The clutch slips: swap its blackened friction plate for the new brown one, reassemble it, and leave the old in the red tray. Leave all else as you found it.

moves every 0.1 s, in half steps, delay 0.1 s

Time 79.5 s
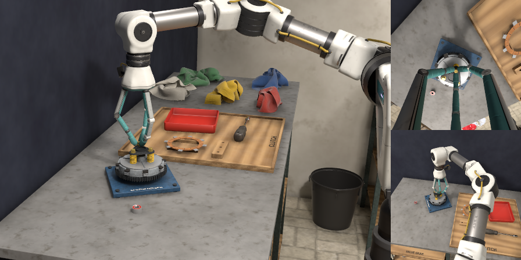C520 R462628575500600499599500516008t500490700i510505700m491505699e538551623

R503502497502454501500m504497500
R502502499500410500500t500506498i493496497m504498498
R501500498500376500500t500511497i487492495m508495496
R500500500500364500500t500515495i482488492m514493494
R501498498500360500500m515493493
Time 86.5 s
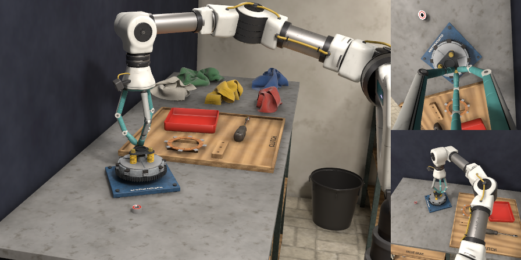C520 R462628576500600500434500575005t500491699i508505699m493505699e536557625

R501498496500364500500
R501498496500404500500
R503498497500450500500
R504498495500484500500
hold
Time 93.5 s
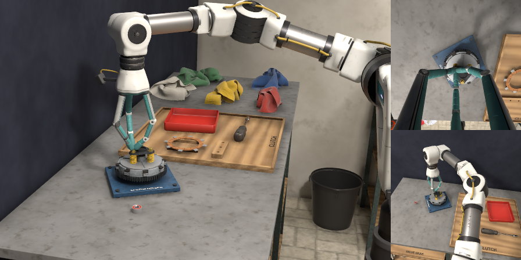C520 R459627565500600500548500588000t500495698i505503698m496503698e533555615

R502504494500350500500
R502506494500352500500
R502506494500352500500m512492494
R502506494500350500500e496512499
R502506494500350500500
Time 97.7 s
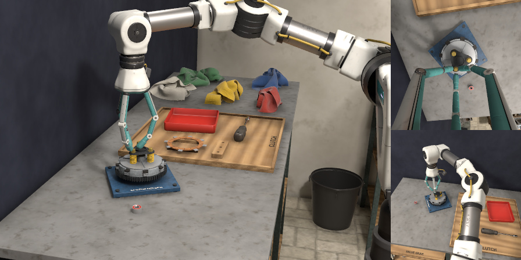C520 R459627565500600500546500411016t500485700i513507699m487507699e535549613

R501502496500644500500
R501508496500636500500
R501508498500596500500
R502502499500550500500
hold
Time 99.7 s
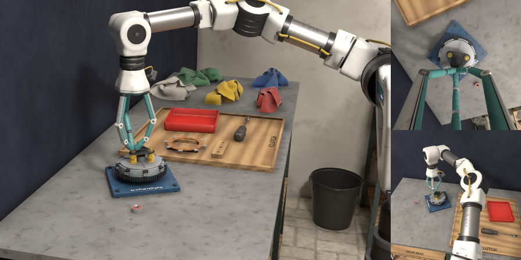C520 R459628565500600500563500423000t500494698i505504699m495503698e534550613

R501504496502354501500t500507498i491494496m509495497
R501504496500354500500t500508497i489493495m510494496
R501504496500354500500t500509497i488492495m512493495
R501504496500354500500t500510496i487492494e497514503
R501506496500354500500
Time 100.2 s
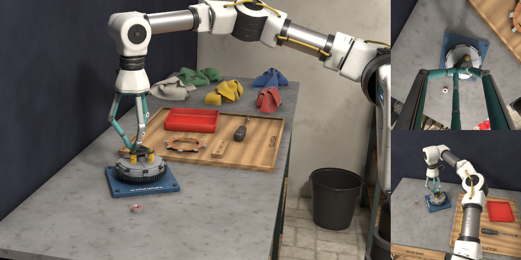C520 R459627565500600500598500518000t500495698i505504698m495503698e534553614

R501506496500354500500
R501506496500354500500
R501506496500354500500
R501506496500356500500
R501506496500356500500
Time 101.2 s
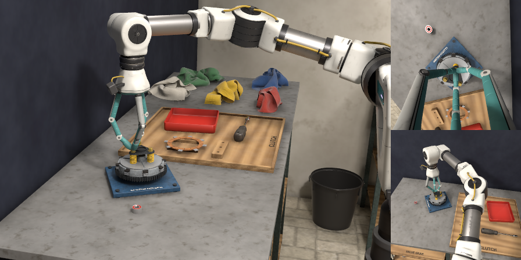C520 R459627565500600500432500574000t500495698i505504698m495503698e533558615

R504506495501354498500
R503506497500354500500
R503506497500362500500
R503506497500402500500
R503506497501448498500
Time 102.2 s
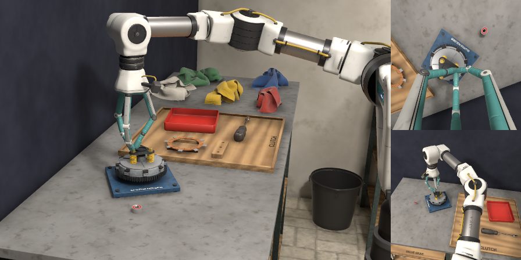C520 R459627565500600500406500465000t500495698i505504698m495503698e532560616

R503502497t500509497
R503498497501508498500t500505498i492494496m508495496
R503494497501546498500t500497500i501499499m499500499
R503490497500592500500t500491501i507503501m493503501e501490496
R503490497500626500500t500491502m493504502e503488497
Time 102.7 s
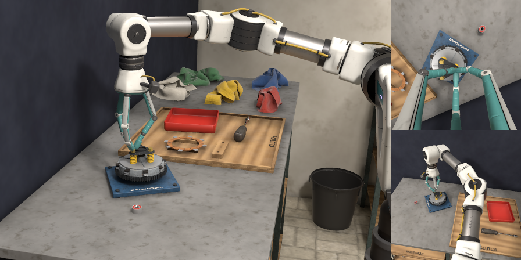C520 R459627565501600500401501487004t500491698i507504698m493504698e532559615

R503492497500640500500e503488497
R503496497500644500500
R501498498500644500500
R502498499500644500500
R502498499500644500500
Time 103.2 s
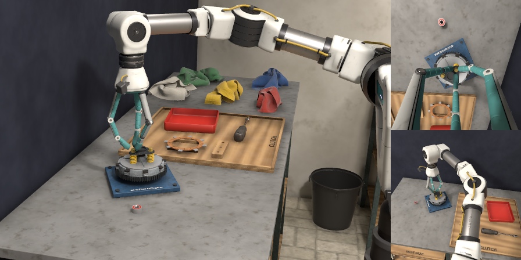C520 R459626564500600500439501580015t500486700i512507699m488507700e533557615

R502498499500644500500
R501498496500644500500
R501498496502644501500e504492495
R503498497502644501500
R503498497502644501500
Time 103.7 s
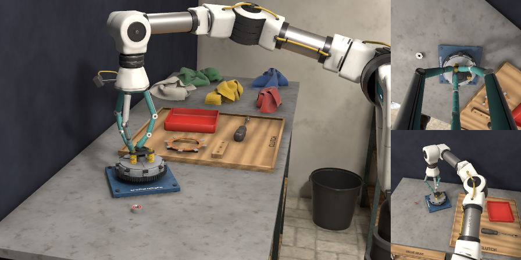C520 R459626564500600500541500591015t500486700i512507699m488507700e533555615

R502498499500644500500
R501498498500644500500e502488492
R501498498500644500500
R503498497500644500500
R503498497500644500500
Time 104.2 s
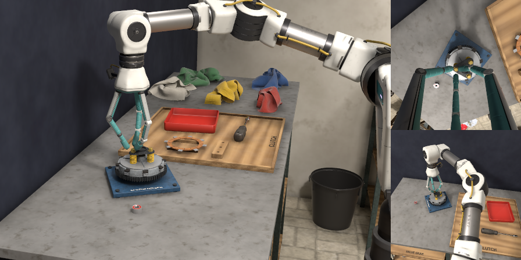C520 R459626564500600500600500509015t500486700i512507699m488507700e534552614

R502498499500644500500
R502498499500644500500
R502498499500644500500
R501498498500644500500
R501498498500644500500
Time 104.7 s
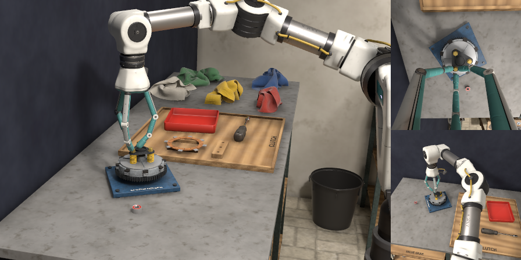C520 R459626565500600500555500417015t500486700i512507699m488507700e535549613

R501498496500644500500e502486486
R503504497500644500500
R503508497500636500500
R502508499500596500500
R502504499501550498500
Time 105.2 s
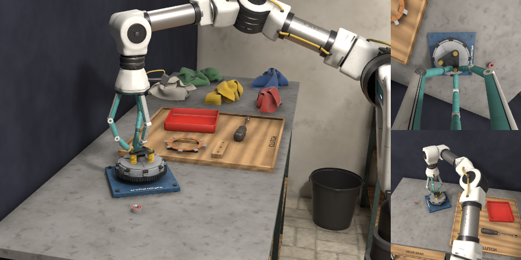C520 R459628564500600500460500408015t500486700i512507699m488507700e536546611

hold
hold
hold
R502500499t500504500i498499500m503498500
R501502498t500506500i496498500m505497500
Rt500506500
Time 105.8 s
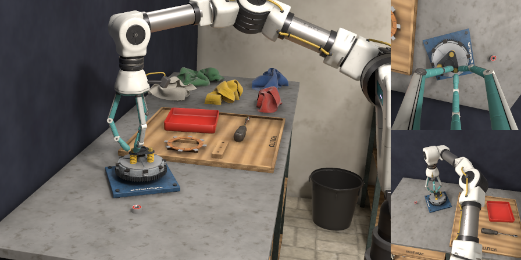C520 R459628565501600500454500411010t500489700i510506699m490506700e535546611

R501502496500492500500t500501500i496498500m505497500
R501502496500452500500i496498500m500500499
R501502496499408502500t500504498i498499499m504498498
R502502499499374502500t500509497i494496497m510495496
R502502499500360500500t500514496i489493495m516492494
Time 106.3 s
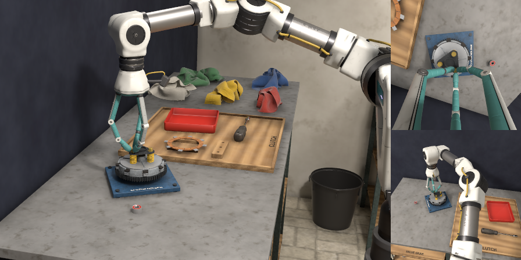C520 R459628564500600500484500401006t500490699i507505699m491505700e535548612

R501500496500354500500t500514495i486491494m517491493
R501502496500354500500e495518503
R503504497500354500500t500506498i494496497m508496497
R502506499502356501500t500506498i492496497m508495497
R501506496502356501500t500507497i491495496m510494496
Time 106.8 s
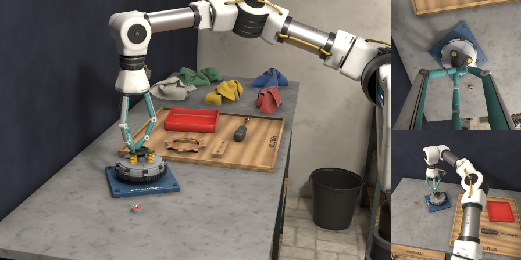C520 R459627565500600500578500438000t500494698i505503698m495503698e534551613

R501506496500354500500t500508497i490494495m511493495
R501506496500354500500t500510497i488493495m513493495
R501506496500354500500
R501506496500356500500
R501506496500354500500
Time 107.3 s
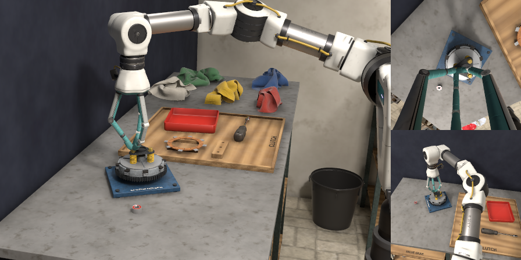C520 R459627565500600500592500539000t500495698i506504698m496504698e534554614

R501506496500354500500e498512501
R501506496500354500500
R501506496502356501500
R501506496502356501500
R501506496500354500500
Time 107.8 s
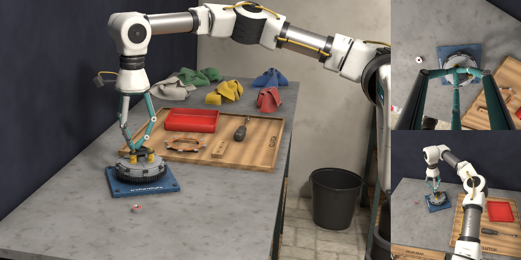C520 R459627565500600500511500599000t500496698i505504698m495504698e533556615

R501506496500354500500
R501506496500354500500
R501506496500354500500
R501506496500354500500
R501506496500354500500
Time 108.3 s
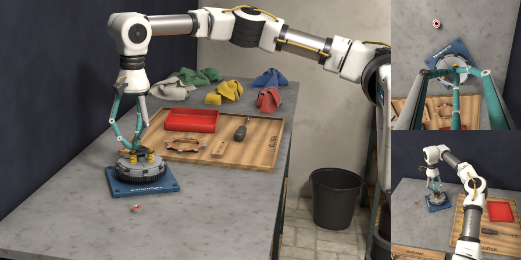C520 R459627565500600500418500557000t500496698i505504698m495504698e533559615

R502508494500356500500e495510496
R502508494501362498500
R502508494501402498500
hold
R504508495500482500500
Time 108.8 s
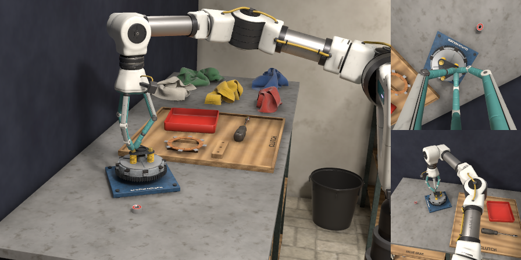C520 R459627565500600500405500469000t500495698i505504698m495504698e532559615

hold
hold
hold
R502504494m513492494
R504500495500508500500t500504497i492495496m508494496
R504494495500548500500t500496500i501500499m499499499
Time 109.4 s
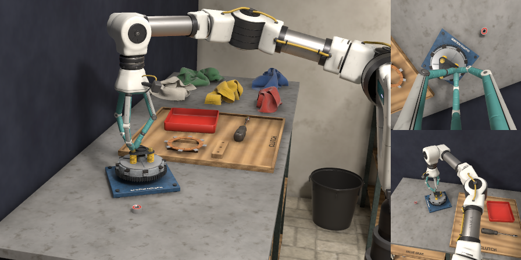C520 R459627565500600500406500465000t500495698i505504698m495504698e532559615

R504490495500592500500t500491501i507503501m493503501
R503490497500626500500m493504502
R502492499500640500500
R502496499500644500500t500498501i502501501
R502498499500644500500
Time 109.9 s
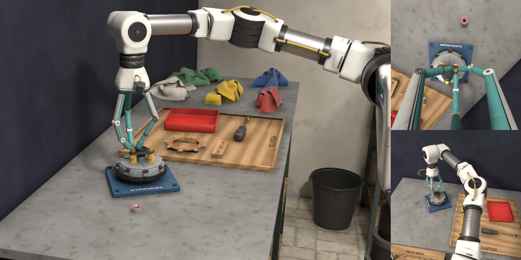C520 R459626564500600500412500547015t500486699i512507699m488507700e533558615

R502498499500644500500e501490496
R503498497500644500500
R501498496500644500500
R501496496500644500500
R502498499500644500500
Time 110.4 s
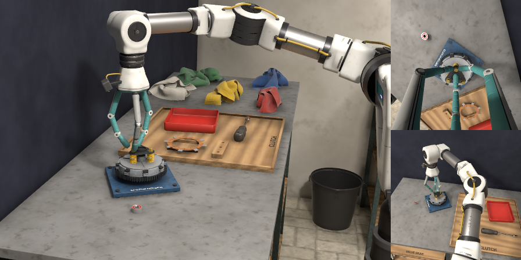C520 R459626564500600500488500599016t500485700i512507700m488507700e533555615

R502498499500644500500
R502498499500644500500
R501498498500644500500
R501498496500644500500e500488492
R503498497500644500500
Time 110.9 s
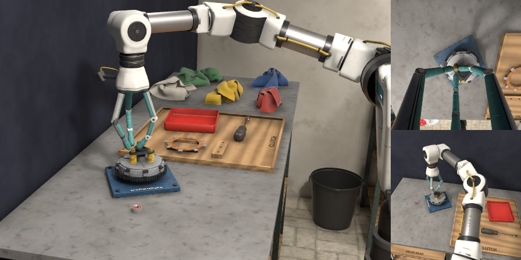C520 R459626564500600499587500549016t500485700i512507700m488507700e534554614

R503498497502644501500
R502498499502644501500
R502498499500644500500
R502498499500644500500
R502498499500644500500
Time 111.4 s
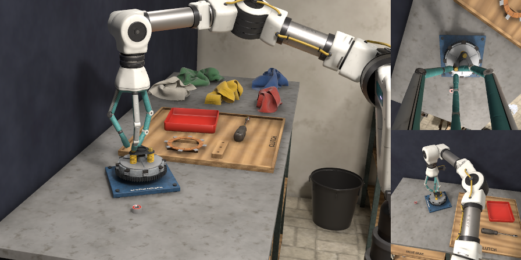C520 R459626564500600500590500457016t500485700i512507700m488507700e535550614

R501498496500644500500
R501498498500644500500
R501498496500644500500e501488488
R502504499500644500500
R503510497500636500500
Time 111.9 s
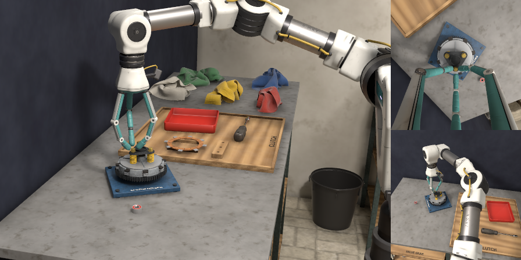C520 R459626565500600500505500400016t500485700i512507700m488507700e535547612

R503510497500596500500
R502506499500550500500
hold
hold
hold
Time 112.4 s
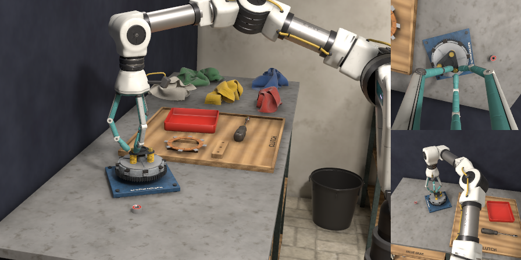C520 R459628564500600500454500411016t500485700i512507700m488507700e535546611

R501500498t500503500i497499500m503498500
R501502498t500506500i496498500m505497500
Rt500506500i496497500m505497500
R503502497500492500500t500502500i496497500m505497500
R501502496500452500500t500500499i495497500m501499499
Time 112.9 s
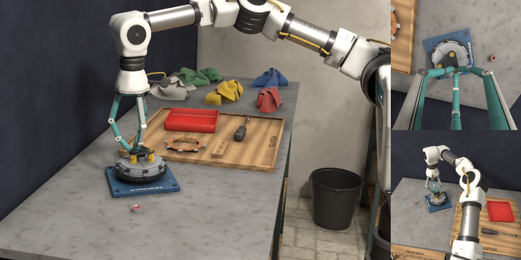C520 R459628565500600500455500411008t500490700i509505700m491505701e535547611

R501502496500408500500t500506498i495497498m507496497
R501502498500372500500t500511496i490495495m513493494
R502500499500360500500t500515495i486492493m518491492e492516506
R503500497500356500500i486491493
R503498497500356500500
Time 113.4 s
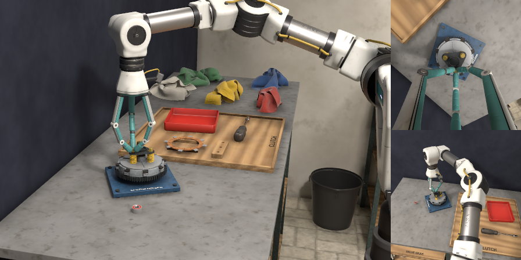C520 R459628565500600500536500407005t500491699i507505699m492504700e535549613

R501500496500356500500t500513496i486490494
R501498496500356500500
R501498496500356500500
R503500497499356502500
R503500497499356502500e496514505
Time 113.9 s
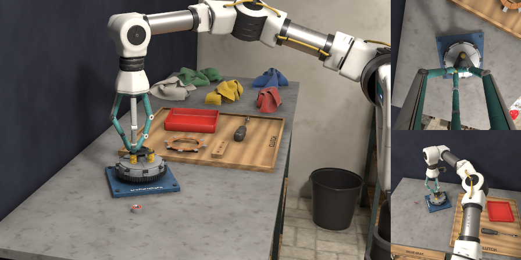C520 R459628565500600500599500487005t500491699i507505699m492504699e534553614

R503500497500356500500
R504500495502356501500
R502500494500356500500i486489493
R503500497500356500500
R503500497500356500500
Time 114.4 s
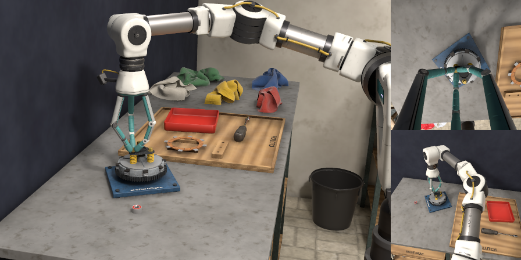C520 R459628565500600500560500580005t500492699i508505699m493505699e533555615

R503500497500356500500
R503500497500356500500
R503500497500356500500
R503500497500356500500e496510499
R503500497500354500500
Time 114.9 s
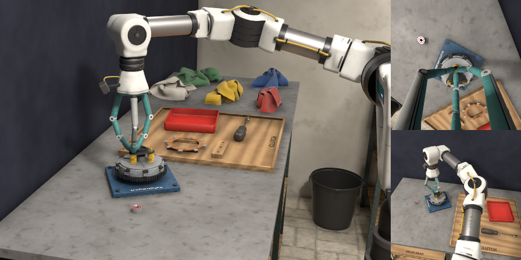C520 R459628565500600500458500591005t500492699i508505699m493505699e533558615

R501500496500354500500
R501500496500356500500
R503500497500356500500
R503500497500356500500
R503500497500364500500
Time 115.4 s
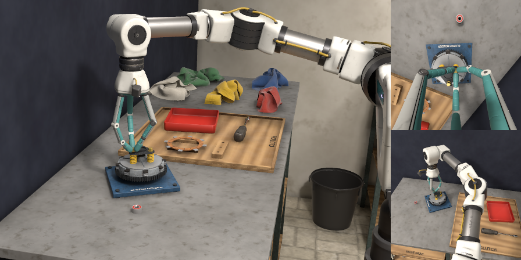C520 R459628565500600500400500507005t500492699i507505699m492505699e532560616

R503500497500404500500
R503500497500448500500
hold
hold
hold
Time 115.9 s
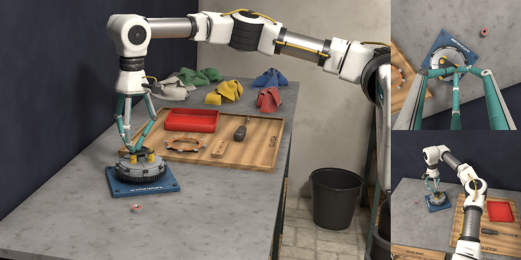C520 R459628565500600500407500464005t500492699i507505699m492505699e532561616

R501496496t500509497i489492495m512493496
R501492496502510501500t500503499i496497499m504498499
R501488496502550501500t500499500i501500500m499500500e500488492
R503484497500598500500t500499500i501501500m499501500
R503484497500632500500t500499500i502501500
R502490499500644500500t500498500m498501500
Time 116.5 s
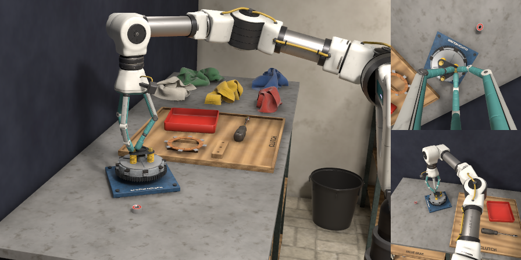C520 R459626564500600500400500498008t500490699i508505699m491506700e533558615

R501496498500648500500t500496500i504502500m497502500
R501498498500648500500
R502498499500648500500
R502498499500648500500e501488496
R502498499500648500500m500500499
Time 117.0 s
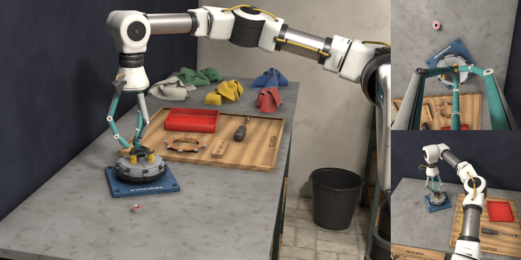C520 R459626564500600499452501588016t500486700i512507699m488508700e533557615

R502498499502648501500
R503498497502648501500
R503498497500648500500
R501496496500648500500
R502496499500648500500
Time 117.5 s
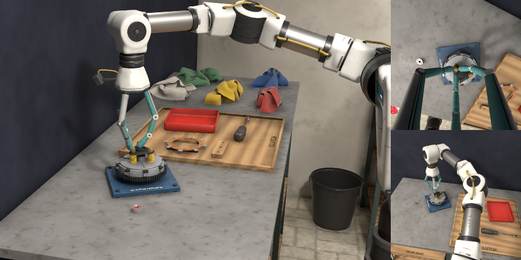C520 R459626564500600500556500583016t500486700i512507699m488508699e534554615

R502498499500650500500
R503498497500650500500
R502498499500648500500e500486492
R502498499500648500500
R501498496502648501500
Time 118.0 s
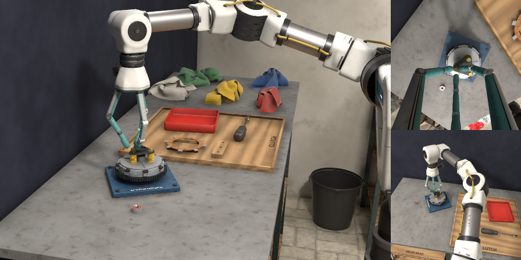C520 R459626565500600499599500487016t500486700i512507699m488508699e534551614

R503498497500648500500
R501500498500648500500
R501498498500648500500
R502498499500648500500
R503496497500648500500e501488488
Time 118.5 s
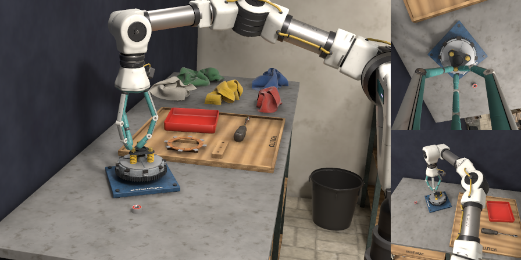C520 R459626564500600500534500406016t500486700i512507699m488508699e535548612

R502498499500648500500
R503498497500644500500
R501500496500612500500
R503500497500578500500
R502504499500550500500
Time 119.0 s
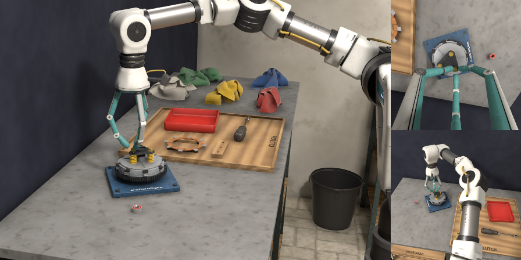C520 R459626564500600500440500420016t500486700i512507699m488508699e536545611

R502504499500540500500
R501504498500538500500
R501504498500538500500e499496489
R504504495500536500500e504478478
R503502497500532500500e511456462
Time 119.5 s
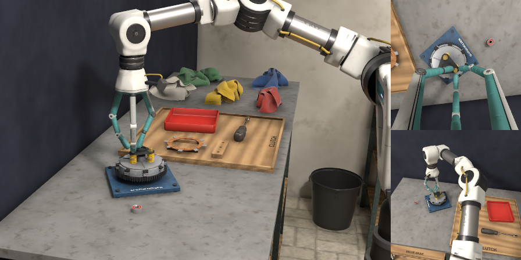C520 R459628565500600500418500443016t500486700i512507699m488508699e536543609

R503500497500522500500
hold
Re498498491
hold
hold
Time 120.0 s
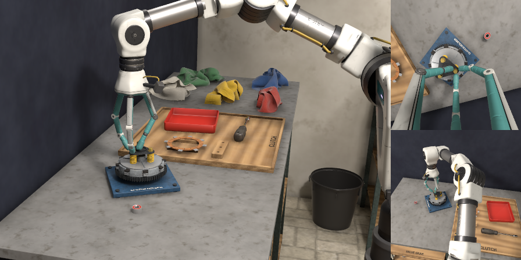C520 R459628564501600500411500454016t500486699i512507699m488508699e538538605

hold
R501500498t500504500i497498500m503498500
Rt500505500i496497500
Rt500505500i496497500m503498500
R503502497500492500500t500505500i496497500m504497500
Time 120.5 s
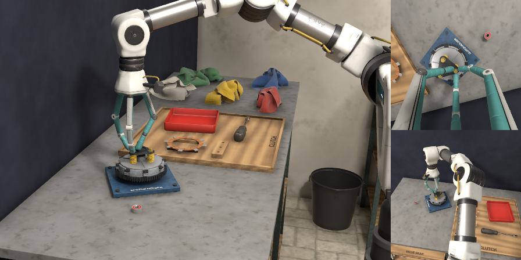C520 R459628565500600500411500453009t500490700i509505700m490506699e538538605

R503502497500452500500t500500499i495497500m499500500e489536524
R501502496500404500500t500504498i495497498m504497498
R501502498500370500500t500508497i491494495m512494495e483558537
R500498500500356500500t500512496i487492493m519491492
R500498500499352502500
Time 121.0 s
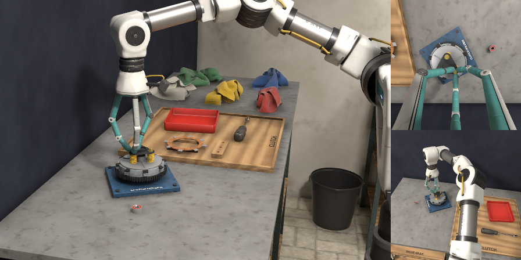C520 R459628564501600500448500414006t500491699i506503699m490505699e536545610

R498498499499350502500t500512496
R498498499499350502500m511488494
R499498498500352500500
R499498498502352501500m509486495
R497498495499350502500
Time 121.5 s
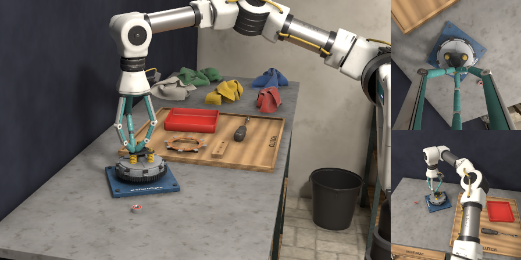C520 R460628565500600500553500415004t500491699i506503699m494507698e535549613

R497498495499350502500
R498498493500350500500m508485495
R500498494500350500500
R500498492500350500500
R500498492500350500500m508484495
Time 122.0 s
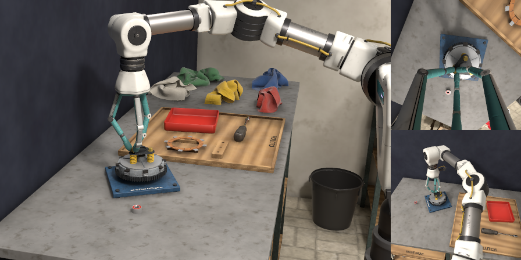C520 R459628565500600500600500508004t500491699i506503699m494507699e534553614

R503498490500350500500
R503498490500350500500e498512501
R505498491498350499500i488494495m509483494e497514503
R505498491498350499500e496512501
R507498491498350499500
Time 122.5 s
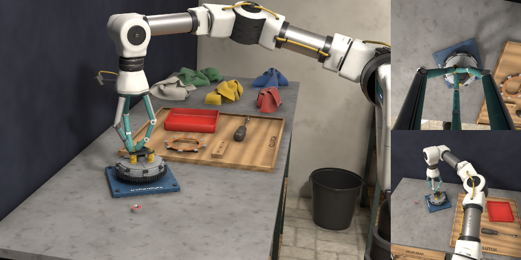C520 R458628565500600500527500596004t500491699i506504699m493506699e533556615

R507498491500350500500
R509498492500350500500
R508498494500350500500
R507498496501350498500i490493496m509483494
R507500498501350498500
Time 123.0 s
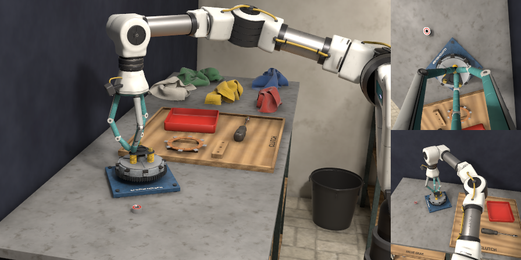C520 R458628564500600500434500576004t500491699i506504699m492506699e533558615

R507500498501352498500
R506500500500352500500
R506500500500360500500e498506499
R506500502502398501500
hold
